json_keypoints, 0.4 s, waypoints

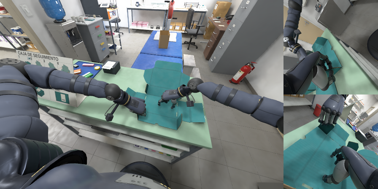R 512 -24 17, 1 1 -100, -1 100 1, 44, tips 14 6 124, 15 87 126, 6 44 72, -10 41 65, -21 39 58. L 398 119 40, 28 0 -96, -2 100 0, 0, tips 18 -35 107, 21 -50 107, 7 -45 70, -9 -40 61, -21 -40 55. Base. Head 16 49. Camera 120 22 534, 64 19 -75, 28 -96 0
{"right": {"points": [511.4, -24.9, 137.0, 512.7, -56.2, 16.8, 511.9, 7.6, 17.2], "thumb": [14.5, 6.4, 124.3], "index": [15.4, 87.0, 125.6], "middle": [6.1, 43.5, 72.5], "ring": [-9.6, 40.8, 64.6], "little": [-20.9, 39.4, 58.2]}, "left": {"points": [365.2, 118.6, 155.0, 398.2, 128.9, 39.6, 398.5, 108.9, 39.7], "thumb": [18.1, -35.3, 106.6], "index": [20.8, -49.5, 106.8], "middle": [6.5, -45.1, 70.2], "ring": [-9.5, -40.5, 61.1], "little": [-20.8, -39.9, 54.9]}, "base": [0.0, 0.0, 0.000], "head": [0.287, 0.847]}

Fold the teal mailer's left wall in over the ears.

{"right": {"points": [513.2, -26.0, 118.8, 513.4, -62.1, -0.4, 512.7, 4.7, -1.9], "thumb": [14.8, 4.3, 124.4], "index": [14.8, 89.2, 125.8], "middle": [6.1, 43.5, 72.2], "ring": [-9.6, 40.8, 64.7], "little": [-20.6, 39.4, 58.2]}, "left": {"points": [411.4, 120.3, 171.6, 430.3, 130.7, 53.2, 430.7, 110.7, 53.1], "thumb": [18.8, -47.0, 100.8], "index": [20.8, -42.1, 101.9], "middle": [6.5, -45.2, 66.5], "ring": [-9.5, -40.5, 58.1], "little": [-20.8, -39.9, 52.9]}}
